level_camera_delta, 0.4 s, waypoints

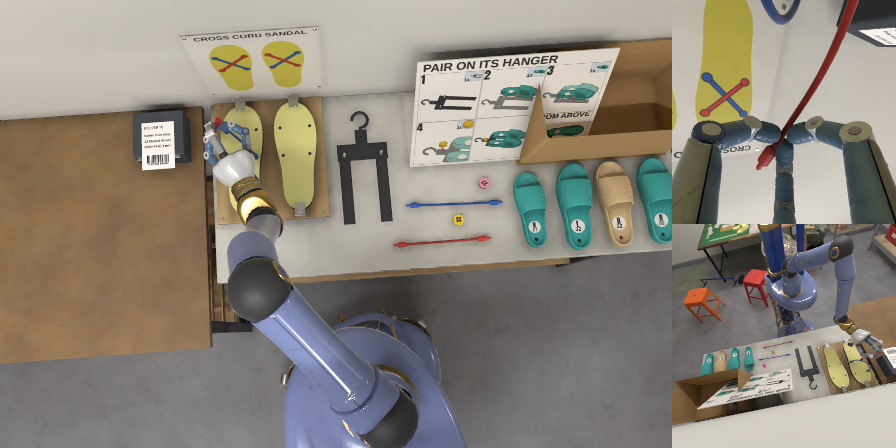R -267 1196 427, -46 7 88, -86 -29 -43, 6, tips 0 -13 133, 10 6 132, -8 5 132. Base. Camera 2160, -1 98 18, 100 1 0

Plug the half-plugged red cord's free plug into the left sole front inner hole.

R523513523466484543494t500506496i493496495m507496495 B500500500
